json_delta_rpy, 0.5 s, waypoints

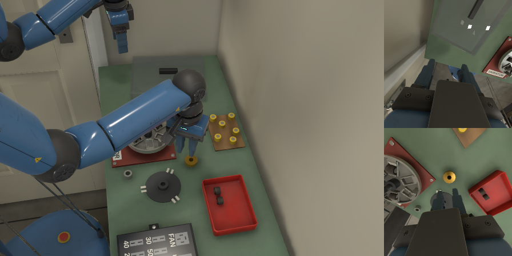R 512 -57 87, 0 -1 -100, 78 -63 0, 22. L 430 331 162, 0 0 -100, 0 -100 0, 60. Base. Camera 295 -640 908, 24 60 -76, 94 -33 3

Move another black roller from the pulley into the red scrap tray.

{"right": {"position": {"x": -38.0, "y": 114.2, "z": 23.2}, "rotation": {"roll": 0.4, "pitch": 0.0, "yaw": -26.1}}, "left": {"position": {"x": 0.1, "y": -0.4, "z": 0.1}}, "base": {"forward": 0.0, "left": -0.2, "turn_left": 0.0}}
